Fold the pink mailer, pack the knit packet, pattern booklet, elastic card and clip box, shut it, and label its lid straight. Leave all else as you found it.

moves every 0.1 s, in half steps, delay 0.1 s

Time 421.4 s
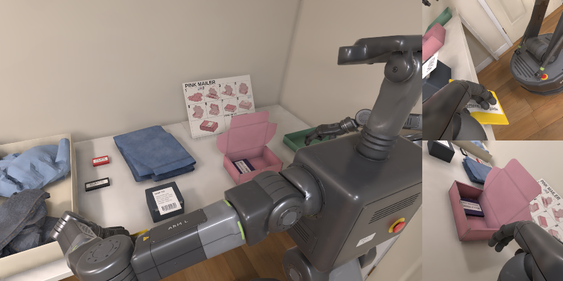C534 R624658476483598505406482528060t515509624i524585625m507584625r490540566l479539560e715595425 L441696363500600500410500456068t515495624i523412626m506412626r491460566l479461559e466613310

hold
L497500507
L497498510
L495498511
L495498511
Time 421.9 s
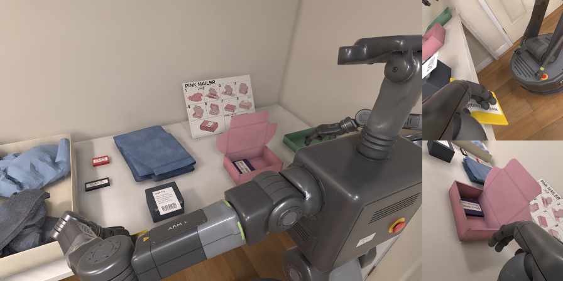C534 R624658476483598505406482528060t515509624i524585625m507584625r490540566l479539560e715595425 L441696363500600500410500456068t515495624i523412626m507412626r490460566l479461559e466614310

L495496511m498500499l500500501
L495492511
L495490511m497501499
L496488512
Lm496501500l500500499
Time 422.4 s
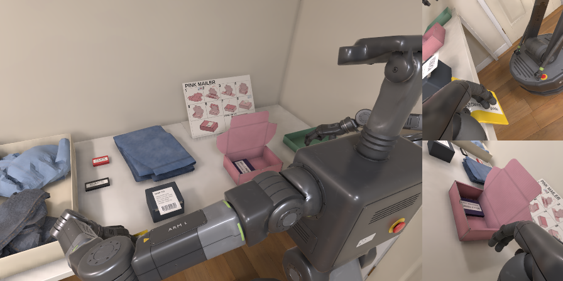C534 R624658476483598505406482528060t515509624i524585625m507584625r490540566l479539560e715595425 L441696364500600499410500456068t515495624i523412626m508411625r490460566l479461560e466614310

hold
L497494510502496499500m496501500
hold
Lm496502500
Lm495502500
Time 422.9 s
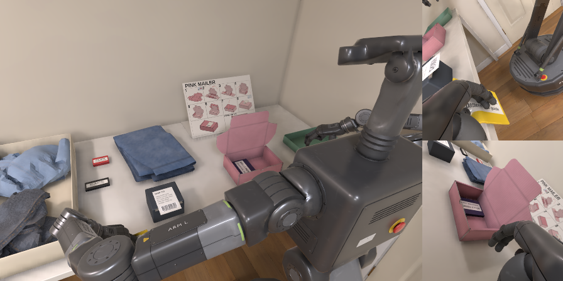C534 R624658476483598505406482528060t515509624i524585625m507584625r490540566l479539560e715595425 L441695364500600499410500456068t515495624i523412626m507411625r490460566l479461559e466614311

hold
L495492511500498500500
L495490511l500500501
L495488513497496500500
L493490515496496498500
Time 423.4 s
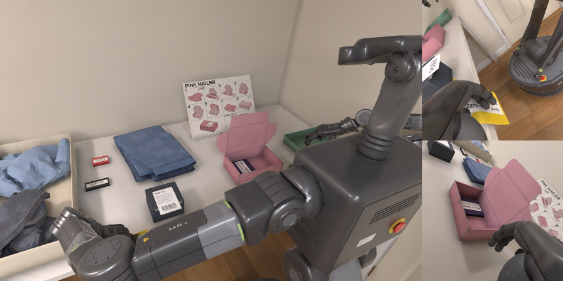C534 R624658476483598505406482528060t515509624i524585625m507584625r490540566l479539560e715595425 L441694364501600498410500457068t515495624i523412626m507411626r490460566l479461559e466614311

L494492516l501500500
L493494517499496498500m495503499
L492492520499496498500
L491494521497494500500
L491494521497494500500
